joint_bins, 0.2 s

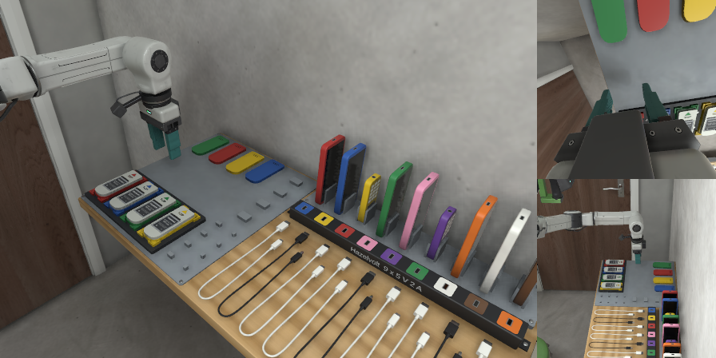R joints -72 65 81 67 -64 -85 7, 808 316 53, 5 0 -100, -1 -100 0, 55. Torso joints 509. Base. Camera 364 -412 544, 61 54 -58, 67 -74 2

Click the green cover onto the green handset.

157 132 116 88 127 135 142 149 128 128 128 128
